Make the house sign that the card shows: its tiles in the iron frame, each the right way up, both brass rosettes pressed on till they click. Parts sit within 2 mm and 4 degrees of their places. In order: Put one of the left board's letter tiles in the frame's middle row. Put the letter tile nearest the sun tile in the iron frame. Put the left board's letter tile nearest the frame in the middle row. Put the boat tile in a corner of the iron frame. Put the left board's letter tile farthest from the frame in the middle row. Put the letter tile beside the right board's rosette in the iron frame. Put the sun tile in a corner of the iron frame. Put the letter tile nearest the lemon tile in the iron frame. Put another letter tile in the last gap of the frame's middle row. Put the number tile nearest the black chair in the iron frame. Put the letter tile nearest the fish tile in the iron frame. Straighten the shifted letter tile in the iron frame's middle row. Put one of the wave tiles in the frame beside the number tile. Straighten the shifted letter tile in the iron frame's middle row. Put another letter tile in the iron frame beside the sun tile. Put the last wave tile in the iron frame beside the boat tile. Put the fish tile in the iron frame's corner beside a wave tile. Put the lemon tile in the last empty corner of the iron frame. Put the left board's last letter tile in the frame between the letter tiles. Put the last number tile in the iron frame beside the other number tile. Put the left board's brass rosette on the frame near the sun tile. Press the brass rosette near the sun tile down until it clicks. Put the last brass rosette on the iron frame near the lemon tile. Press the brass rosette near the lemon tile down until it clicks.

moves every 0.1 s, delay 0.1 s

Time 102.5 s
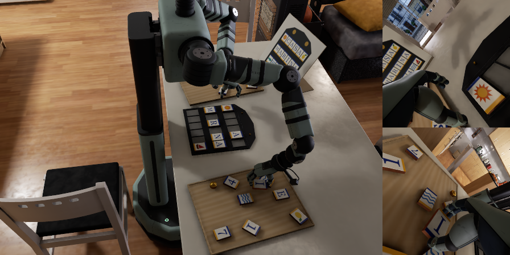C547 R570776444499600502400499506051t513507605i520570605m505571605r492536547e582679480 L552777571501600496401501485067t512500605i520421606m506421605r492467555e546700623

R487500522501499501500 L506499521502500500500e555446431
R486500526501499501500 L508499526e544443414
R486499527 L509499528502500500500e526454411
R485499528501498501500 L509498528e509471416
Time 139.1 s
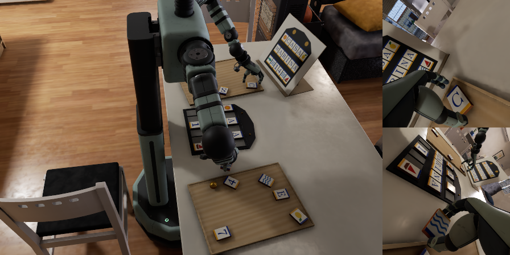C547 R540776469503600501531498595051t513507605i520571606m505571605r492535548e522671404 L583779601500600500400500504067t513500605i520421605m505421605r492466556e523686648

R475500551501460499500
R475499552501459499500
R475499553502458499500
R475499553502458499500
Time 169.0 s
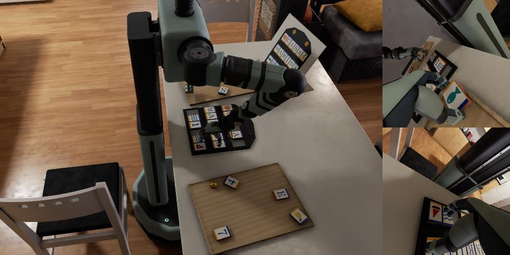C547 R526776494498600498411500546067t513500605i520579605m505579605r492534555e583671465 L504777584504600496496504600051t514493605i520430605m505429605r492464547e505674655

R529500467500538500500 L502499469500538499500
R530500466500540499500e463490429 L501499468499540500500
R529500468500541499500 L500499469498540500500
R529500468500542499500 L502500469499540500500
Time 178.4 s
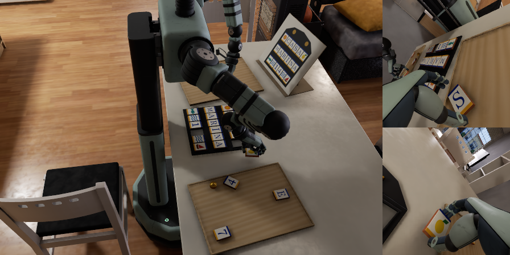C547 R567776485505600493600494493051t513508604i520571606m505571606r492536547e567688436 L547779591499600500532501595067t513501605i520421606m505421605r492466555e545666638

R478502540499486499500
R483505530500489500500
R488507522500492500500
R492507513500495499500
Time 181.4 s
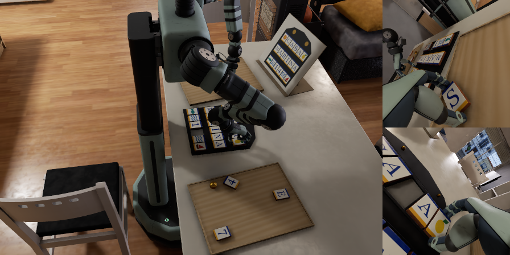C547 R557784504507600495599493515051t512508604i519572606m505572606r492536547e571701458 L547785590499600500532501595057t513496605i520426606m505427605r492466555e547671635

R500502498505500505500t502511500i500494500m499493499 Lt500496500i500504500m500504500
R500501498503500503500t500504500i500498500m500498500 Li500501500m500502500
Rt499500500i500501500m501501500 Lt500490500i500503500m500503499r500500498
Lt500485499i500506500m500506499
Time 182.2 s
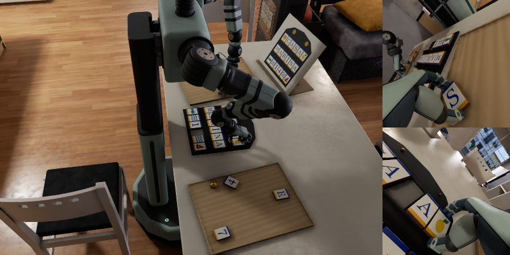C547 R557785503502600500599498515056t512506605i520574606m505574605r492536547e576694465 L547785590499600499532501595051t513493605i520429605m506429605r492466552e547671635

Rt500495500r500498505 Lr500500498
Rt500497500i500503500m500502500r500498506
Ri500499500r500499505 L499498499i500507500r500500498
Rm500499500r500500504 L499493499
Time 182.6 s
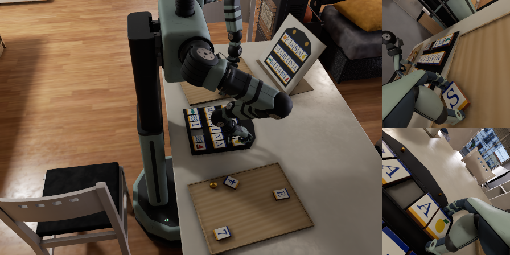C547 R557785503501600500599499515066t512501605i520579606m505579605r492534552e576694465 L547785590499600499532501595051t513493605i519430605m505429605r492466550e547671635

L499488499501499499500
L500485496500496499500r500499499
L500485491500492500500
Rt500501500 L500487483500486500500
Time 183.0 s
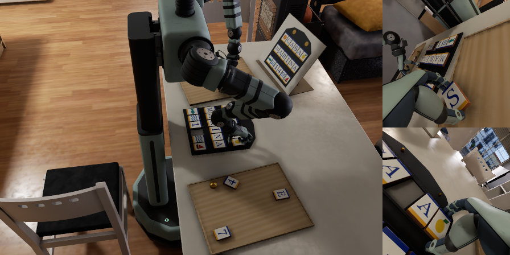C547 R557785503502600500599498515065t512500605i520578606m505578605r492534555e576694465 L547780589500600500528500596051t513493605i520429605m506429605r492466548e545668637

R499498500t500499500i500501500m500501500 L502490475499479499500e485505512
R500493500 L502495466499470498500r500499499
R500487499 L503498459499464498500
R504483496e498493479 L503499455499461498500
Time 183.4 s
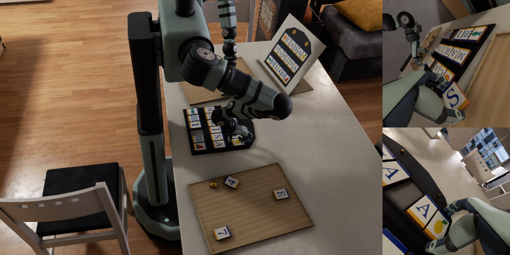C547 R557783504501600500599498515066t512500605i520579606m505579605r492534555e576694463 L548777578502600499493501600051t513493605i520429605m506429605r492465547e540670641

R509481493500499500500e502485482 L504500453499459497500
R518482488500498500500e514466503 L505500453500460497500
R523485484501498501500e523445539 L505499455500461497500
R523489483500498501500 L504499465500469497500
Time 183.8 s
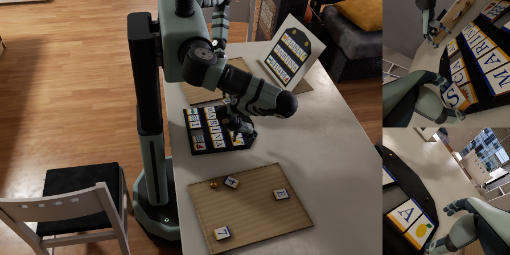C547 R562776500501600501599499517067t512499605i520579606m505579605r492534555e578687458 L550777559505600500439503579051t513493605i520429605m506429605r492464547e540685638

R521493483499498500500 L501500474500476498500
R520495482499498500500 L501499478500480498500
R521494482e479480589 L502499478500481497500e498539467
R519494484499499499500e480494554 L502499481500484497500e501534463
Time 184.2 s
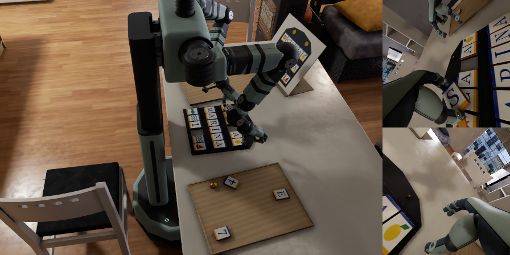C547 R571773493501600501598499520067t512499605i520579606m505579605r492534555e581666496 L551776548506600502415504553051t513493605i520429605m506429605r492464547e541702627

R514495487500499500500e485503532 L501500484501488498500e508524460
R510497490e491506517 L502500486501490499500e516513456
R509497491500499500500e498505504 L498500482500491501500e535495442
R508497491e501506498 L499500486500490500500e553468426
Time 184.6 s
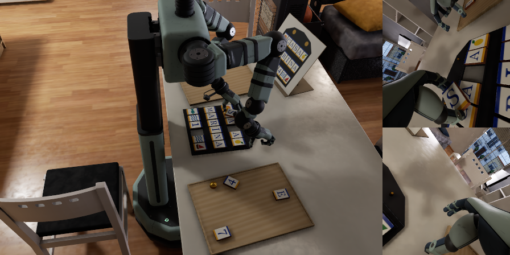C547 R577771488501600500598499521067t512499605i520579606m505579605r492534555e575666512 L551777542506600503407504536051t513493605i520429605m506429605r492464547e544713611

R508497491500498500500e501507497 L504499493502489498500e543464435
R508497492e502506496 L506498494502489497500e520479458
R507497492e503505493 L501499490501489498500e504495476
R512494484500498500500e509505481 L500500483501484499500e496506480
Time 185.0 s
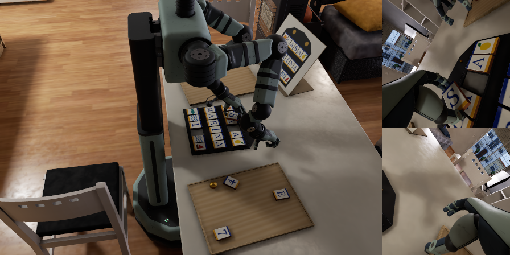C547 R581770484500600500597500523067t512499605i520579606m505579605r492534555e575668511 L552777537507600505403505522051t513493605i520429605m506429605r492464547e559702585

R519490474500497500500e516501463 L501501475501478499500e489516481
R522489467500496500500e519493449 L502503474501478499500e486521485
R519489466501496500500e516489449 L502505479501483499500t502485499e485520491
R514488467501496500500e510491455 L501505487501489500500e487516496
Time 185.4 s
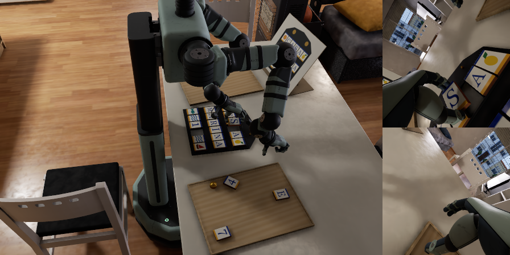C547 R589767473500600500596500527067t512499605i520579606m505579605r492534555e581668498 L553778528506599509400507493051t513493605i520429605m506429605r492464547e556707577

R508488468500495500500e507489455 L500504494500493500500e491511499
R504488468499495500500e504484450 L499503499e495507501
R500488468500496500500e500482448 L499502500e497503502
R496489471500497500500e497484454 Le499501502
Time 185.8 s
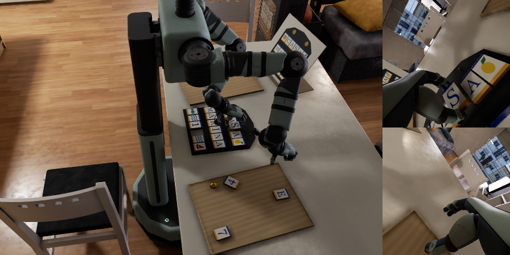C547 R592762459500600500594500534067t512499605i520579606m505579605r492534555e584662478 L553780525505599510401506484051t514493605i520429605m506430605r492464547e552712575

R494491475500497500500e495488463
R493493481500497500500e494490470
R494494487e495493479
R495496492500499500500e496494486
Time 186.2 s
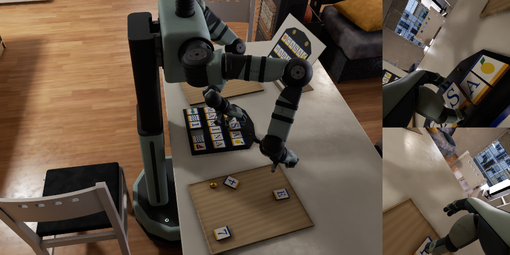C547 R590759449500600500593500538067t512499605i520579606m505579605r492534555e582657461 L553780525505599510401506485051t514493605i520429605m506430605r492464547e551712575

R497497496e496494488
R498498498
hold
Lt500485499
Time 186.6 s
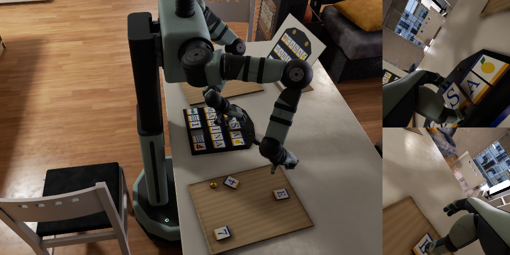C547 R589758447500600500592500539067t512499605i520579606m505579605r492534555e580654456 L553780525505599510401506485051t514493605i520429605m506430605r492464547e552712576

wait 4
R498499502 L498499502
hold
hold
hold
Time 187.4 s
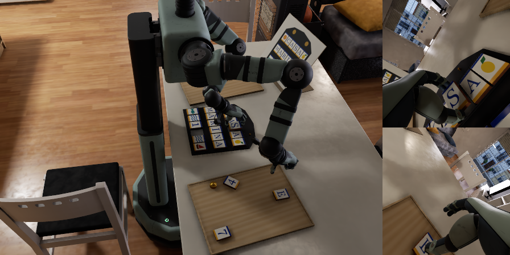C547 R589758447500600500592500538067t512499605i520579606m505579605r492534555e580654456 L553780525505599510401506485051t514493605i520429605m506430605r492464547e552712576

L499502503500500499500
L498505504499500499500
L498507503
L499506502
L499505501t499485499
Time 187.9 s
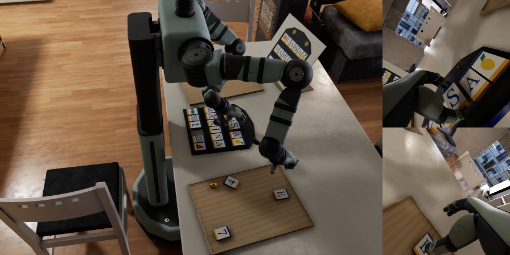C547 R589758447500600500592500538067t512499605i520579606m505579605r492534555e580654456 L553782526506599509401507485051t514493605i520429605m506430605r492464547e551713576

L499504500
L498502499
L497501498
L497501499497500501500
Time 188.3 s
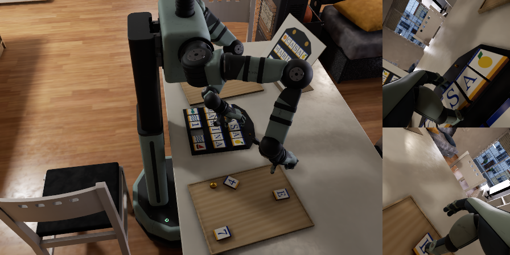C547 R589758447500600500592500538067t512499605i520579606m505579605r492534555e580654456 L553784526506599509401507484051t513493605i520430605m506430605r492464547e550714577

L498501501494500503500
L499501502493501504500
L499502502494501503500t501489499i500506500m500506499
L499501501496500502500t500496500i500502500m500502500
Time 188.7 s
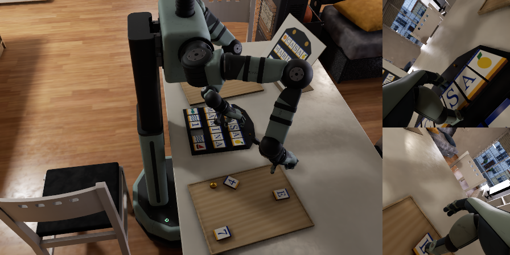C547 R589758447500600500592500538067t512499605i520579606m505579605r492534555e580654456 L553785526502600503401503484051t512493605i520429605m505429605r492464547e548716581

Lt499500500i500499500m500499500
Lt499501500
Li500499500m500499500
Lt500501500i500499500m500499500
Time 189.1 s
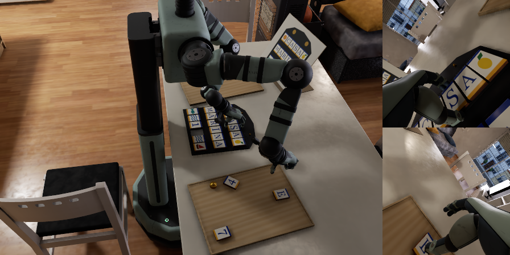C547 R589758447500600500592500538067t512499605i520579606m505579605r492534555e580654456 L553785526500600499401500484054t512495605i520428605m505428605r492464547e546718584

Lt500503500i500497500m500497500
Lt501505500i500495500m500495500r500501502
Lt501504500r500501504
Lt501502500r500501504
Lr500501505
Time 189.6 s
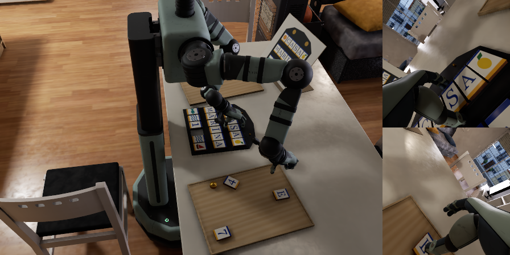C547 R589758447500600500592500538067t512499605i520579606m505579605r492534555e580654456 L553785526500600499401500484064t512499605i520423606m505423605r492465550e546718584

R499499501 Lr500501504
Lr500501504
Lr500500502
hold
hold
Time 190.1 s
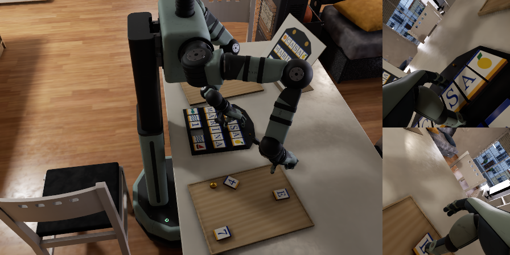C547 R589758447500600500592500538067t512499605i520579606m505579605r492534555e580654456 L553785526500600499401500484064t513499605i520423606m505423605r492466555e546718584

L499498501
L499493501
L499487501
L499484505
L497485509
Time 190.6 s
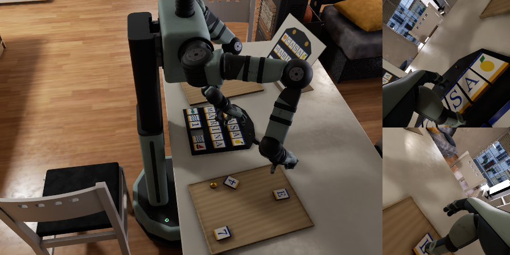C547 R589758447500600500592500538067t512499605i520579606m505579605r492534555e580654456 L553782526500600499401500484064t513499605i520423606m505422605r492466555e549716583

L496487517500499500500e513484510
L495490525t500499500i500501500m500502500e512484515
L493494534500499500500t500495500i500504500m500505500
R498499501 L490498540500498500500t500492500i500508500m500508500
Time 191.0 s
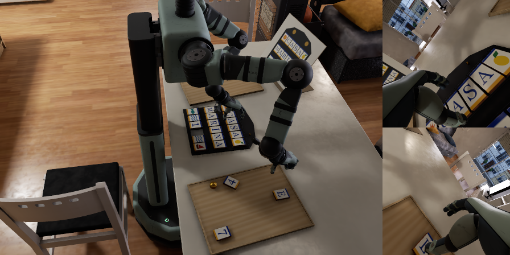C547 R589758447500600500592500538067t512499605i520579606m505579605r492534555e580654456 L552777534501600499401501483063t513499605i520423605m505423605r492466555e555708586

R494501501499502500500 L488500544t500489500i500510500m500510500
R489503501499506500500 L485500546500498501500t500489500i500510500m500507500
R479507501500512500500e497506488 L483499546t500496500i500501500m500502500
R469511501500518500500e492509474 L481499545501498501500t500501500i500501500m500501500
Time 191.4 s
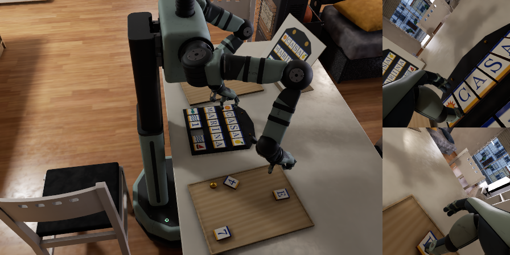C547 R586759448500600500594500533067t512499605i520579606m505579605r492534555e580655455 L547777553501600499402500481041t513487605i520434606m505433605r492466555e560699591

R458516502500524499500e486522460 L479499545t500499500i500503500m500504500
R451519503500528499500e474533444 L477500544500498500500t500499500i500501500m500501500
R453518502500527500500e463537439 L480499539500498500500t500492499i500504499m500503499r500500499
R462514502501522500500e457536447 L482499532501498501500t500498500i500502500m500501500r500500501e501498486
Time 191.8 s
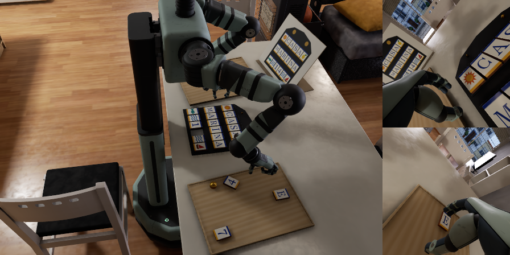C547 R569766449500600500600500497067t512499605i520579606m505579605r492534555e573664438 L539777571501600499402501479039t513487605i520435606m505435605r492466555e565691582

R466512503501519500500e451542455 L482500529501498501500t500497500i500503500m500502500r499500500e499501494
R474509504500515500500e455537468 L486500525t500501500i500499500m500500501r500500501e500501495
R483506502500509500500e466524480 L490500517i500499500
R490504501500505500500e475514488 L492500512i500499500
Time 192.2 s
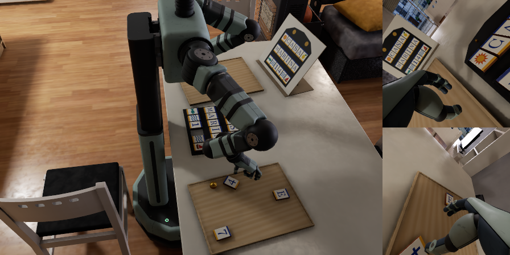C547 R557771449500600500596500472067t512499605i520579606m505579605r492534555e554680419 L533777582501600499403501478034t513484604i520437605m505437606r491466556e565690575

R491504503500505500500e474513488 L493500511501499500500e500503500
R490504504501505500500e470514488 L493500511e499502503
R490503502500505499500e468513488 L492500511500499500500e500504501
R491502502500504499500e468512490 L492500511e499504499
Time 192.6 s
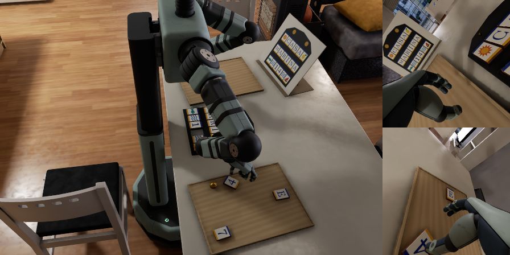C547 R553773450499600501594501465067t512499605i520579606m505579605r492534555e542686414 L531777586501600500403500477035t513484604i520437605m505436606r492466556e564692574

R491503503501504500500e468511493 L492499510
R492503501500505500500e467511493 L493499511
R492503499500505500500e466512495 L491500514501499500500e496505502
R491504499500505499500e467512498 L487500519e496509507
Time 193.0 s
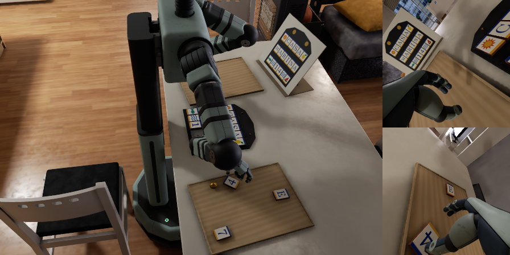C547 R550775450499600500591501459067t512499605i520579606m505579605r492534555e528692411 L528777590501600499403500477035t513484604i520437605m505436606r492466556e562695572

R491504501500505499500e468513501 L484500522500499500500e494513507
R490505501500506500500e467514503 L483500523500499500500e493515507
R490505499499506500500e470512504 L479500528e491519514
R492504499499505500500e477509504 L471500537501498500500e485527523
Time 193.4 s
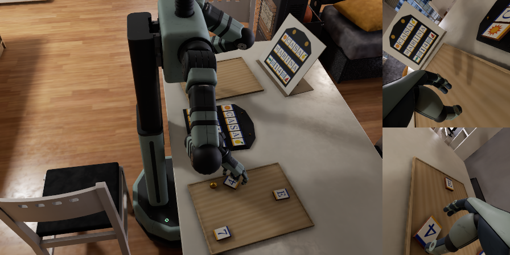C547 R546777450499600500588501452067t512499605i520579606m505579605r492534555e515697410 L522777599501600500403500475035t513484604i520437605m505436606r492466556e560700575

R494503500500503499500e485506503 L464500545e476535525
L460500548500498500500
L460500545
L464501539
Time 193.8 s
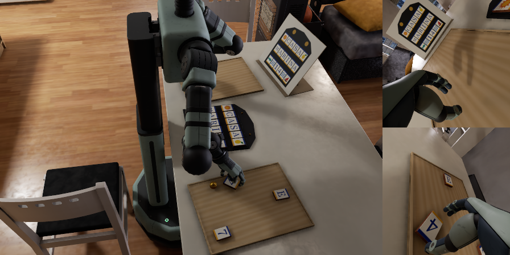C547 R544778450500600500586500449067t512499605i520579606m505579605r492534555e508699412 L507777618500600499404500473035t513484604i520437605m505436606r492466556e550714584

L470503531501499500500
L477504524e480511522
L484504517e487505518
L490503510500499500500e493503511
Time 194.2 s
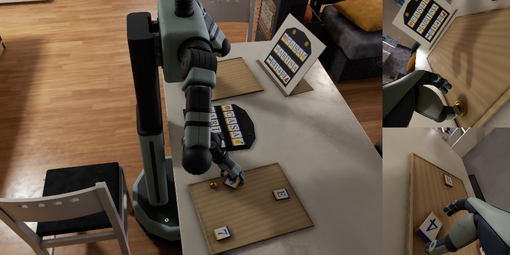C547 R544778450500600500586500449067t512499605i520579606m505579605r492534555e508699412 L495778630500600500404500472035t513484604i520437605m505436606r492466556e538723594

L494502505
hold
hold
hold
hold
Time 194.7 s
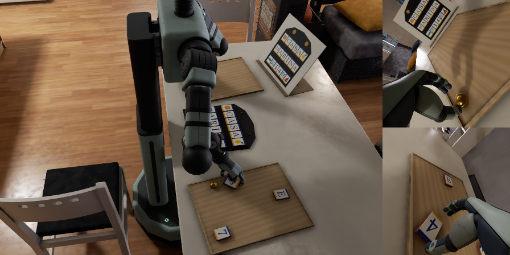C547 R544778450500600500586500449067t512499605i520579606m505579605r492534555e508699412 L493779632500600500404500472035t513484604i520437605m505436606r492466556e536724597

hold
hold
R500500500 L500500499
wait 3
R501505501
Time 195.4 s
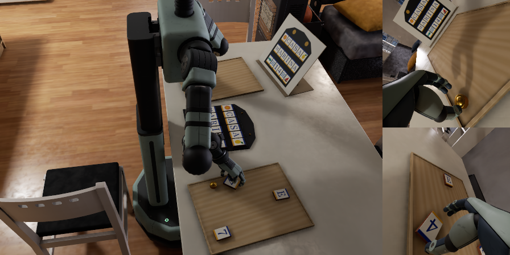C547 R544778450500600500586500449067t512499605i520579606m505579605r492534555e508699412 L494779632500600500404500471035t513484604i520437605m505436606r492466556e536724597

R501511501e497504502
R501513501e495505503
R499511500t500502500m500498500e495503502
R499508500t500501500i500501500m500499500
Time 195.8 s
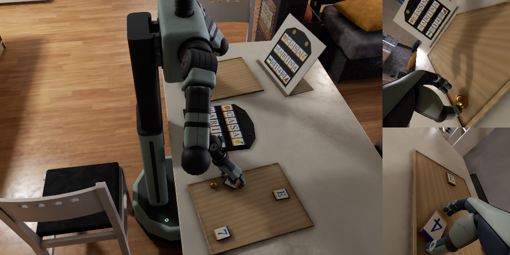C547 R545783450500600500586500449067t512499605i520579606m505579605r492534555e507701412 L494779632500600500404500471035t513484604i520437605m505436606r492466556e536724597

R500504500t501506501i500499500m500497500
R500502501t500501500i500500499m500499500
Rt500504500i500497500m500496500
Rt500505500i500494500m500495500
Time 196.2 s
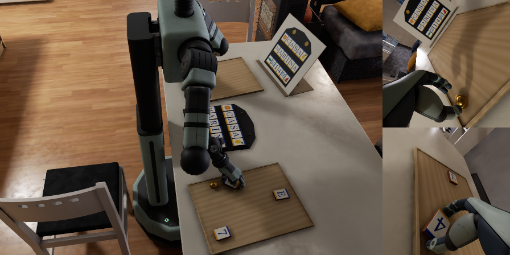C547 R545785450500600500586500449062t513503605i520578605m505577605r492534555e507701413 L494779632500600500404500472035t513484604i520437605m505436606r492466556e536724597

R499499500t500503500m500495500
Rt500503500m500495500
Rt500498500i500496500m500500499
Ri500496500m500501500
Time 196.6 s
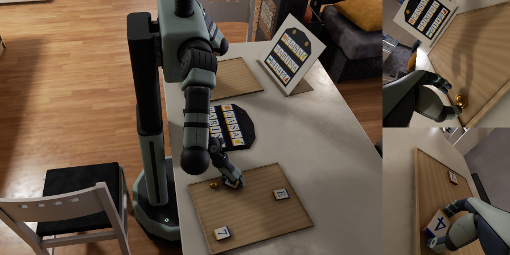C547 R545784450500600500586500449054t513505605i520573606m505572606r492534555e506701413 L494779632500600500404500471035t513484604i520437605m505436606r492466556e536724597

Rt500500499i500501500m500499500
Rt500508500i500499500m500496500
Rt501513500i500496500m500493499r500500497
Rt501515500i500493500m500492499
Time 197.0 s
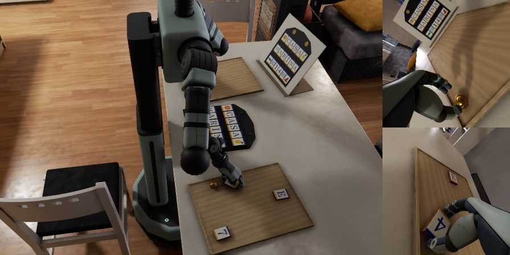C547 R545784450500600500586500449053t513506605i520572606m505571605r492534555e506701413 L494779632500600500404500471035t513484604i520437605m505436606r492466556e536724597

R500498500
R500493500t500514499i499492500m500491499r500500498
R499488500r500500498e496496498
R498485502500497500500r500500498e492494497
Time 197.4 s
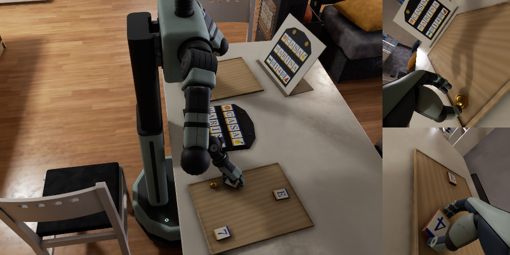C547 R545783450500600500586500449051t513507605i520571606m506571605r492534551e507701412 L494779632500600500404500471035t513484604i520437605m505436606r492466556e536724597

R497485505500493500500
R495487510499485500500r500500498
R493490514499478500500
R490494520499470499500
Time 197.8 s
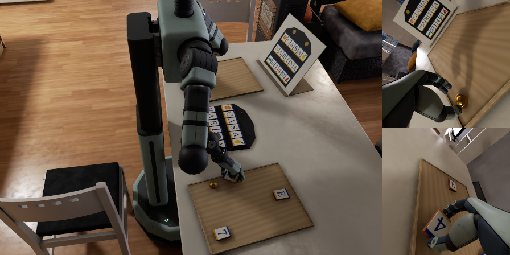C547 R544777453500600499593500463051t513506605i519570606m505570605r492534549e505698411 L494779632500600500404500471035t513484604i520437605m505436606r492466556e536725597

R488498524499463499500r500501499
R487499526500460499500
R487499525500460500500
R486500525500459499500i500494499r500501499
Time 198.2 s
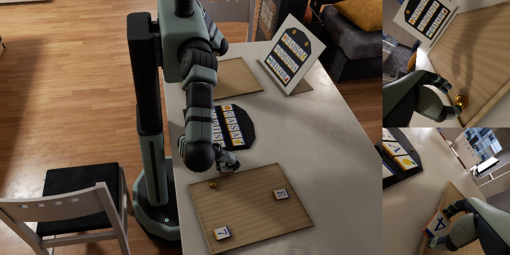C547 R539776463502600498599498515051t513506605i519570606m506570605r492535548e509690407 L494779632500600500404500471035t513484604i520437605m505436606r492466556e536724597

R486500525500460499500
R486500526500459499500
R486499526500459499500
R487499525500459499500
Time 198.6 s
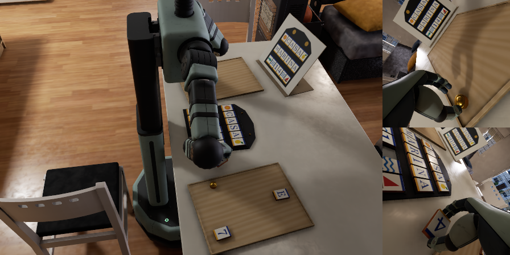C547 R533776473504600499574498568051t513506605i520570605m506570605r492536547e515683405 L494779632500600500404500471035t513484604i520437605m505436606r492466556e536724597

R487500525500460499500e508496500
R487500525501459499500e506502501
R487500525501459500500
R488500525500460500500
